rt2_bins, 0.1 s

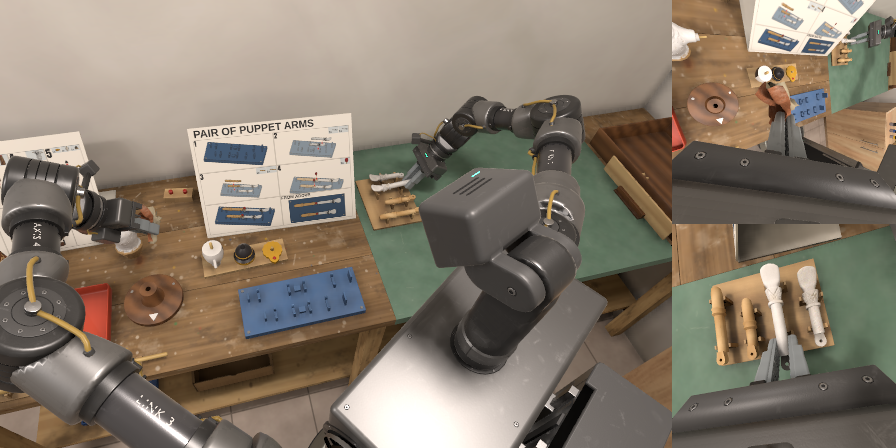R 480 -563 47, 28 45 -85, 85 -53 -1, 14. L 650 124 311, -11 -57 -81, -76 -48 44, 2. Base. Camera 49 292 1047, 38 -47 -80, -73 -68 5

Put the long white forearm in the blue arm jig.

0 128 129 125 128 128 128 255 128 128 128 128 128 128 255 128 128 128
